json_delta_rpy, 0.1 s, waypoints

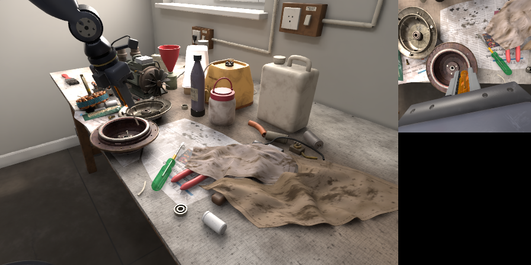R 572 -33 178, 32 5 -95, 27 -96 4, 19. Base. Camera 348 -702 461, 50 71 -49, 82 -58 0

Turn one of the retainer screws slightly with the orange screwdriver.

{"arm": {"position": {"x": 0.4, "y": 61.0, "z": -5.0}, "rotation": {"roll": -2.9, "pitch": 17.4, "yaw": 15.5}, "grip": 0.00}, "base": {"forward": -0.6, "left": -0.2, "turn_left": 0.0}}
